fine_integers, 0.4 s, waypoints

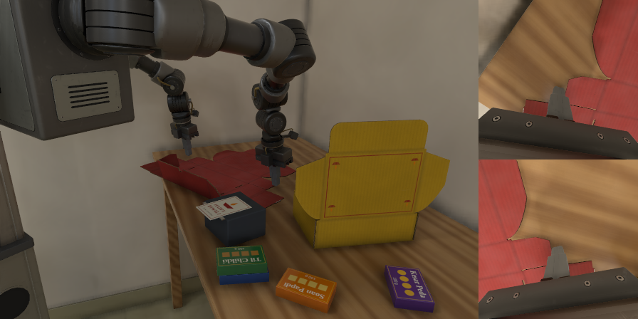R 627 -189 27, 17 -1 -98, -8 -100 0, 0. L 660 241 28, 17 -1 -99, -8 -100 0, 0. Base. Camera -267 -739 475, 74 58 -34, 62 -79 0
62662,-18923,2736,31192,-1214,2746,0,65967,24097,2774,31233,-1260,2656,0,0,0,0

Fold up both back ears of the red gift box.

62586,-18580,1280,31179,-1350,2741,31,65990,23494,1322,31234,-1258,2655,9,-2,0,2
